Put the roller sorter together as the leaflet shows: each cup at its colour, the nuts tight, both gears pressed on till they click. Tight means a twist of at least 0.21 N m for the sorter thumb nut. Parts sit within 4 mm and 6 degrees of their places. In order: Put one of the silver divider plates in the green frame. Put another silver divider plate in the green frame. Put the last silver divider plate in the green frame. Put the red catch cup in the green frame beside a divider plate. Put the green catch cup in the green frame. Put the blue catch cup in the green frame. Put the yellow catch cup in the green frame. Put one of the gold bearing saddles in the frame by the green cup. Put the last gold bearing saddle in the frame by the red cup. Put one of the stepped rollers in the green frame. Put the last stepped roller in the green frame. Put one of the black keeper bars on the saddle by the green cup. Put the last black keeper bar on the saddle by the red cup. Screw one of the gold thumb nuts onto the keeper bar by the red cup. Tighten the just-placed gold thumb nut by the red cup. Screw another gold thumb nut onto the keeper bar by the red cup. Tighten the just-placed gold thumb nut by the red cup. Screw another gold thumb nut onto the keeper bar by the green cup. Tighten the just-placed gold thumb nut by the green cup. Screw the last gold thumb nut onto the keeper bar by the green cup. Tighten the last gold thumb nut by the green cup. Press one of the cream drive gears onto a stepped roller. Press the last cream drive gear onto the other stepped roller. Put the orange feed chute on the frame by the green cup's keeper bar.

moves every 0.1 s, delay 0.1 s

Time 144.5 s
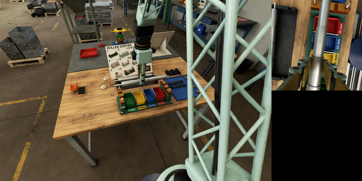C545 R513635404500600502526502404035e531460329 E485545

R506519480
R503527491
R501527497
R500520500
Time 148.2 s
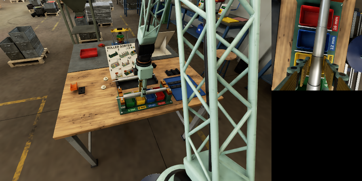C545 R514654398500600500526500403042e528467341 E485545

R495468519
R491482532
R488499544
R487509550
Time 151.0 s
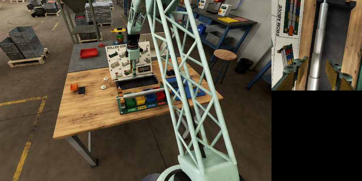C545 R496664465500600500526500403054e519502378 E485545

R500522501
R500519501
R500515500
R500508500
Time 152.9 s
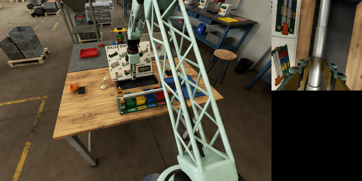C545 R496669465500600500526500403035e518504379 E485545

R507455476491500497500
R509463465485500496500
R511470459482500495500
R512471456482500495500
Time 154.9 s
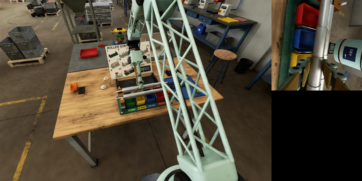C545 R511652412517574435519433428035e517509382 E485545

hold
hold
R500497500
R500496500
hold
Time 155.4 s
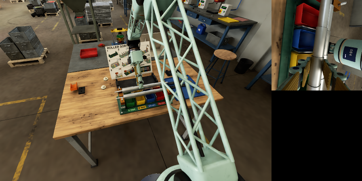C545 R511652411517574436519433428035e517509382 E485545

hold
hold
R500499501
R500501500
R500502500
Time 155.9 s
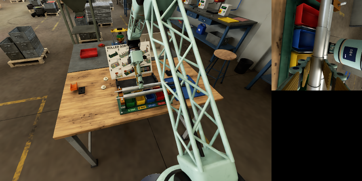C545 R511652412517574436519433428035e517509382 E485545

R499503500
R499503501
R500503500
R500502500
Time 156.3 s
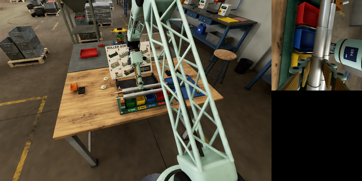C545 R511654411517574435519433428035e517510383 E485545

R500502500
R500503501
R500503501
R500502500
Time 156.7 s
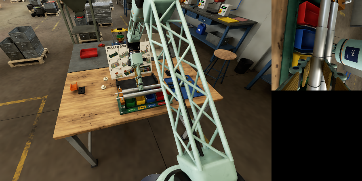C545 R511656412517574435519433428035e517511384 E485545

R500502500
R500501500
R500498501
hold
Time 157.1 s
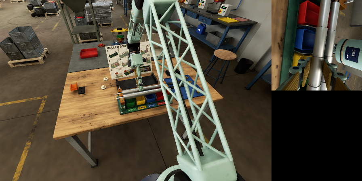C545 R511657411517574435519433428035e517512384 E485545

hold
hold
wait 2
R500498500500500500510
R500500500500500500507
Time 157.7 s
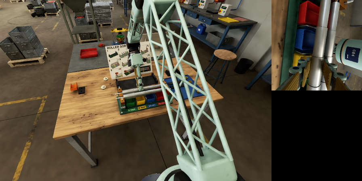C545 R511657411517575436519433428035e517512384 E485545

hold
hold
hold
R499495504
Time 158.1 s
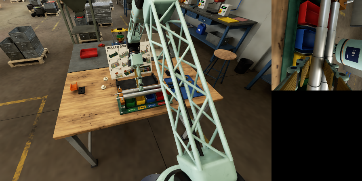C545 R511657412517574436519433428042e517512384 E485545

R497488510
R497474513
R498461512
R505462509502506496500
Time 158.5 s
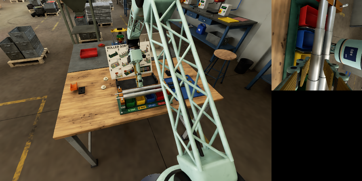C545 R510649416517575436519433428042e517511383 E485545

R514476507506515490500
R521489506509521486500
R524495507510523485500
R525497508511524484500
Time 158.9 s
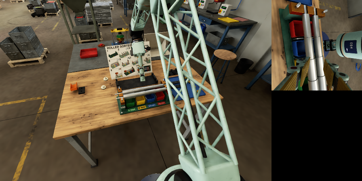C545 R516639419514579440491441420042e522502378 E485545

R526499508511524484500
R526498507511525484500
R526498508511525485500
R525498508511525487500
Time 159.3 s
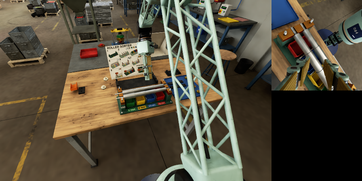C545 R528639423512585448447461424042e531496374 E485545

R525497507511526488500
R526498508511527488500
R526498508511527488500
R525499508511527488500
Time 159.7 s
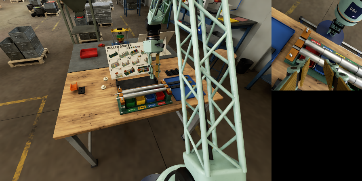C545 R540638427509591459412487453042e541488369 E485545

R525499507510527489500
R525499508510528491500
R526500508510528492500
R526499507509529493500
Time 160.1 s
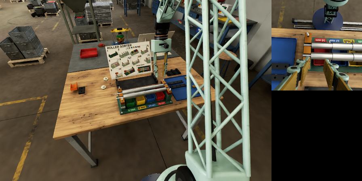C545 R550638430507594468401503489042e546485365 E485545

R525499507509529493500
R525501507509528493500
R525501508510529493500
R526500508510529494500
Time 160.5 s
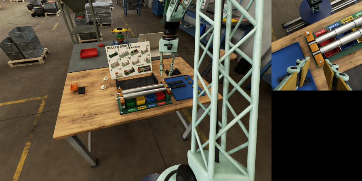C545 R563638433504598479409512540042e555480360 E485545

R526501507509529495500
R525510508508529497500
R524522508508528498500
R523534507507527499500
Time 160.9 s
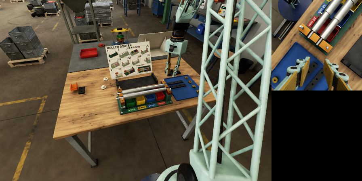C545 R574643437502599490437509577042e562479359 E485545

R521543506507525499500
R519547506507523499500
R517545505506521499500
R512537503505514499500
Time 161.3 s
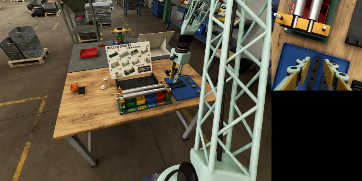C545 R583662440500600497470503595042e570488367 E485545

R505527501
R500514500
R500506500
R500501500501500500500
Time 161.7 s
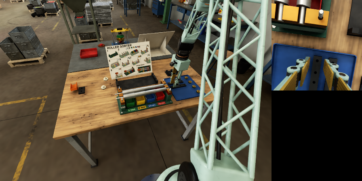C545 R584670440500600499474501597042e571491370 E485545

hold
hold
R500506501
R500514501500501500500
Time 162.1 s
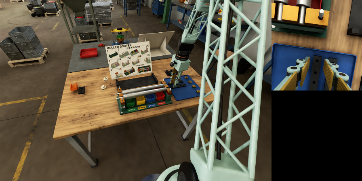C545 R584671440500600500474500597042e572492371 E485545

R499520502
R499518501
R500512500
R500505500
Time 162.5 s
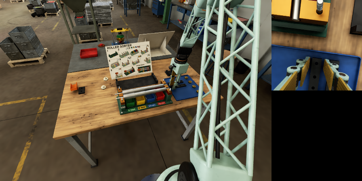C545 R584678440500600500475500597042e572497375 E485545

hold
R500500500500500500476
hold
hold
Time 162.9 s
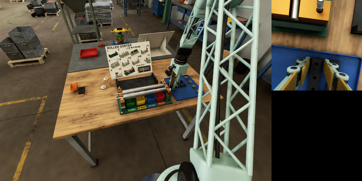C545 R584679440500600500475500597034e572497375 E485545

hold
hold
hold
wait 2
R500490500
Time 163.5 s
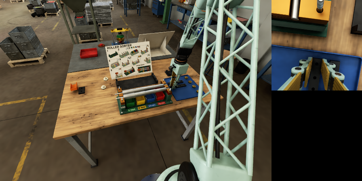C545 R584679440500600500475500597027e572497375 E485545

R498477499
R494462496500498499500
R489453493500495499500
R484449491500493499500
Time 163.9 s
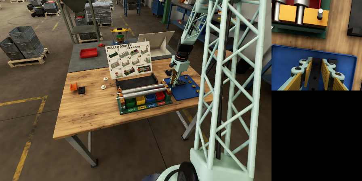C545 R583670440500600500474500597027e571491369 E485545

R481449488499492500500
R479451488498491500500
R477453487498490500500
R468469482499486500500
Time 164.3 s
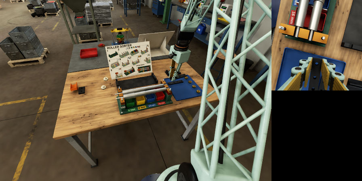C545 R575648435500600501463499593027e564476355 E485545

R459485476499482500500
R453495474499480500500
R452497472498479500500
R452498473499480501500
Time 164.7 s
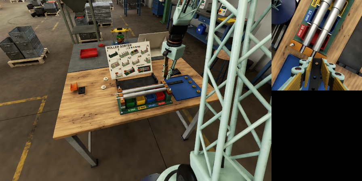C545 R558639425501600501440500580027e554468344 E485545

R453498472498480501500
R453497472498479501500
R452498473499480502500
R452498473499480502500
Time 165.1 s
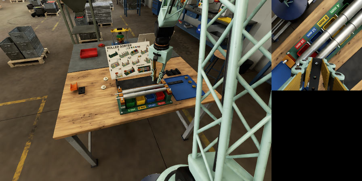C545 R537638413502600501418501557027e543463337 E485545

R452498472499480501500
R452498472499479501500
R452498472499479501500
R453497473499480502500
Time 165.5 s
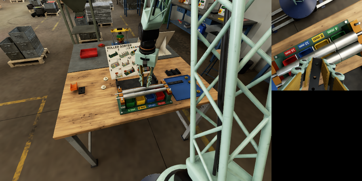C545 R514638400502600501403501525027e529459328 E485545

R452498473499480502500
R452498473498480502500
R453499473499480502500
R456502475499480502500
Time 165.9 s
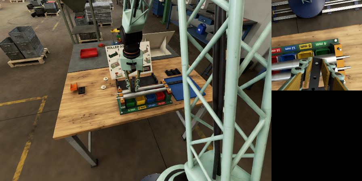C545 R493637388502600501400502494027e519458321 E485545

R462506478499483502500
R476512487499490502500
R490515495
R498511499
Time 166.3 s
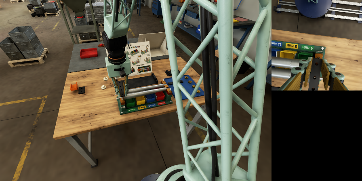C545 R479641380502600501404502474027e511460322 E485545

hold
hold
hold
hold
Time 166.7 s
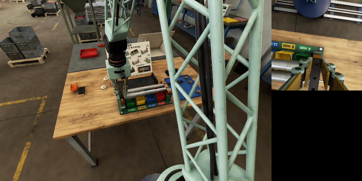C545 R479643380500600500403500474027e511460322 E485545

R501501500501499500500
R501504500
R500505499
R500505500
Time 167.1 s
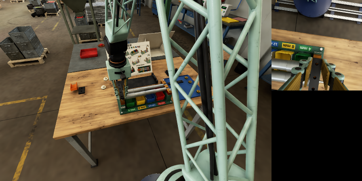C545 R479645380500600500404500473027e511461323 E485545

R500504500
R500505500
R500505500
R500505500
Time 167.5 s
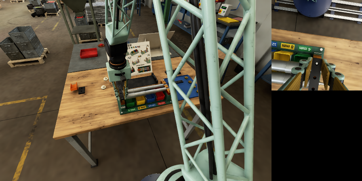C545 R479647380500600500404500473027e510462325 E485545

R500504500
R500504500
R500505500
R500505500
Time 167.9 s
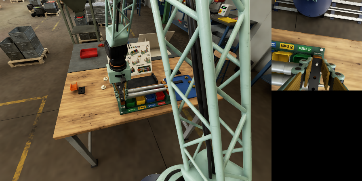C545 R479649380500600500404500473027e509463326 E485545

R500504500
R500504500
R500505500
R500505500
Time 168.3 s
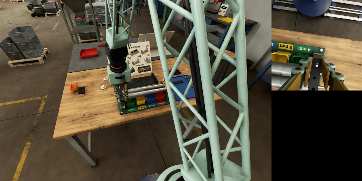C545 R479652380500600500404500473027e508464328 E485545

R500499500
hold
hold
hold
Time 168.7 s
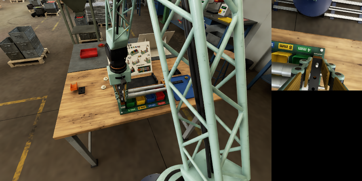C545 R479652380500600500404500473027e508465329 E485545

hold
hold
R500499500501500500511
R500500500500500500500
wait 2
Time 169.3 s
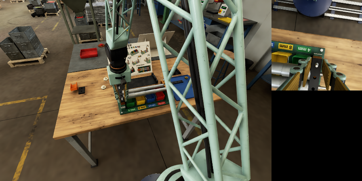C545 R479652380500600500404500473038e508465329 E485545

hold
R500494500
R500484500500500500503
R506473503500502500500
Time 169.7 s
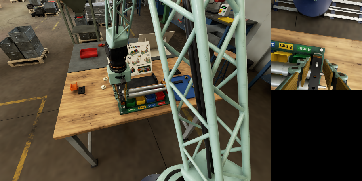C545 R479649380500600500404500473041e509463326 E485545

R514466511500506500500
R526473519500511500500
R538488526499517500500
R544499532499520499500
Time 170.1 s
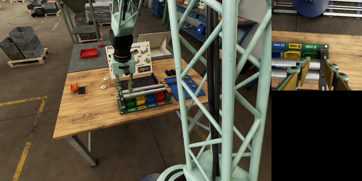C545 R490638387499600500401499490042e519459323 E485545

R545502533500520499500
R545502531500520499500
R546502532501520498500
R546501533501520498500
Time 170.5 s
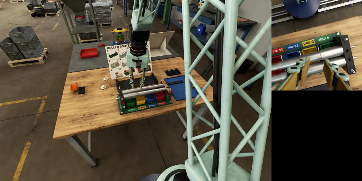C545 R507638400498600499401498516042e527460329 E485545

R545501532501520498500
R545503532501520498500
R545502532501520498500
R545501532501520497500
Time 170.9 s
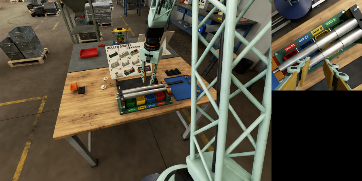C545 R526639414498600499411499545042e537464337 E485545

R546502532501520497500
R545502532501520498500
R546502532501520498500
R545504533501520498500
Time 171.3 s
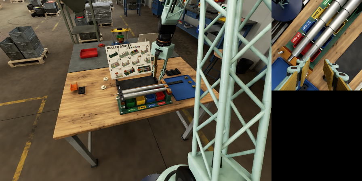C545 R546639428498600499429500570042e547469346 E485545

R545507531502520498500
R543514530502519498500
R540523528501518498500
R536533526501515498500
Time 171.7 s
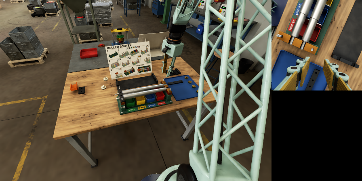C545 R567645443499600498455501589042e560479359 E485545

R531540522502513498500
R526543518502511498500
R521543516502509498500
R515536511502507498500
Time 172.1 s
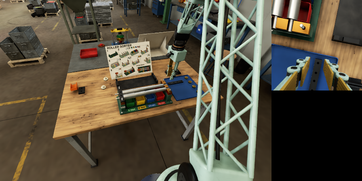C545 R579663451499600498471502596042e567493372 E485545

R508526505
R502515500
R500507500
hold
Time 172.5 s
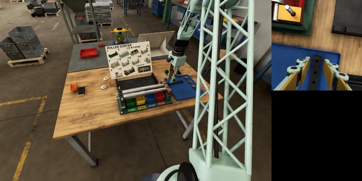C545 R581670452500600499474501597042e569497376 E485545

R500500500501500500500
R500500500
hold
R500506501
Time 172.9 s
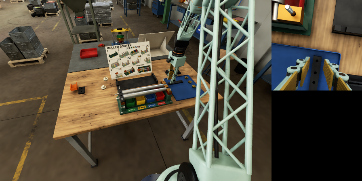C545 R581670453500600500474500597042e569497375 E485545

R501515501500501500500
R501520501
R500519500
R500511500
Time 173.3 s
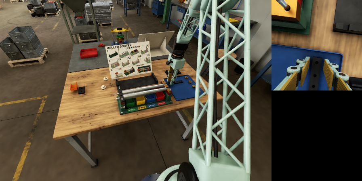C545 R581677453500600499475501597041e569500378 E485545

R500505500
hold
R500500500501500500477
hold
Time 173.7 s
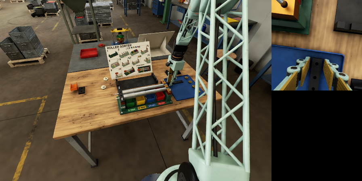C545 R581679453500600500475500597042e570502380 E485545

R500500500500500500500
hold
hold
hold
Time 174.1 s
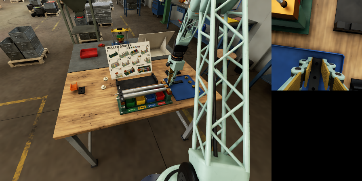C545 R581679453500600500475500597027e570502380 E485545

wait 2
R500489499
R499477496500498500500
R496464488500490500500
R494457481500482499500
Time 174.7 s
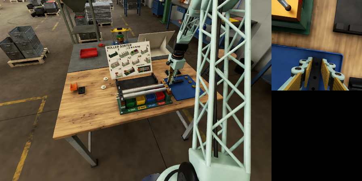C545 R580672451500600501472499596027e569495374 E485545

R492453474499476499500
R490454470498473499500
R489457467498472500500
R489460465498471500500
